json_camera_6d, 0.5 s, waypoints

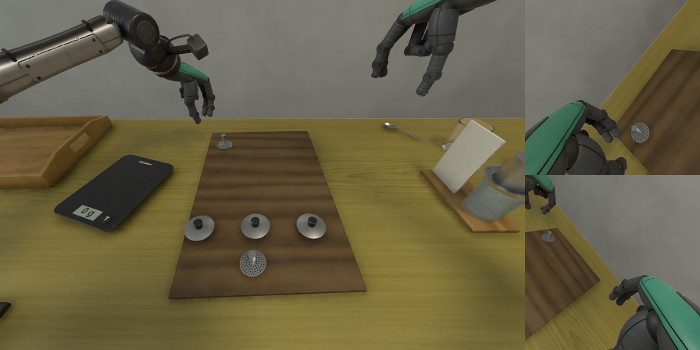R 233 -165 344, 0 73 69, -34 -64 68, 74, tips 15 2 124, 23 91 126, 7 91 125, -10 40 66, -22 39 59. L -154 -154 518, 0 73 68, -33 64 -69, 27, tips 15 -26 125, 24 -68 126, 7 -68 126, -10 -41 66, -22 -39 60. Base. Head 0 24. Camera 529, 0 -73 -68
{"right": {"position": [0.233, -0.165, 0.344], "rotation": [-0.939, 0.238, -0.249, -0.345, -0.645, 0.682], "gripper": 0.074, "thumb": [0.015, 0.002, 0.124], "index": [0.023, 0.091, 0.126], "middle": [0.007, 0.091, 0.125], "ring": [-0.010, 0.040, 0.066], "little": [-0.022, 0.039, 0.059]}, "left": {"position": [-0.154, -0.154, 0.518], "rotation": [0.943, 0.224, -0.245, -0.332, 0.643, -0.690], "gripper": 0.027, "thumb": [0.015, -0.026, 0.125], "index": [0.024, -0.068, 0.126], "middle": [0.007, -0.068, 0.126], "ring": [-0.010, -0.041, 0.066], "little": [-0.022, -0.039, 0.060]}, "base": [0.000, 0.000, 0.000], "head": [0.001, 0.417]}

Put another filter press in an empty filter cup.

{"right": {"position": [0.234, -0.165, 0.344], "rotation": [-0.938, 0.241, -0.248, -0.346, -0.644, 0.683], "gripper": 0.075, "thumb": [0.015, 0.002, 0.124], "index": [0.023, 0.092, 0.126], "middle": [0.007, 0.091, 0.125], "ring": [-0.010, 0.040, 0.065], "little": [-0.021, 0.039, 0.059]}, "left": {"position": [-0.122, -0.146, 0.592], "rotation": [0.939, 0.234, -0.253, -0.344, 0.647, -0.680], "gripper": 0.027, "thumb": [0.015, -0.026, 0.125], "index": [0.024, -0.068, 0.126], "middle": [0.007, -0.068, 0.126], "ring": [-0.010, -0.041, 0.065], "little": [-0.021, -0.040, 0.059]}, "base": [0.000, 0.000, 0.000], "head": [-0.005, 0.417]}
